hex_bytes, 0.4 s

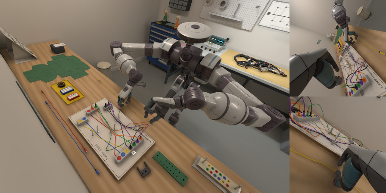R -78 762 725, -3 100 -3, -69 -4 -73, 7, tips 24 39 133, 26 78 136, 8 54 93. L 87 552 443, -48 79 -37, 72 13 -68, 9, tips 21 -37 153, 23 -79 155, 9 -54 93. Base. Camera 777, 7 67 74, 99 -11 0

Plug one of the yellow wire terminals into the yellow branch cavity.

8067F08C17FF8017E4EF7800800800800800800800800800800800800800800800EAF800800800800800800800800800800800800
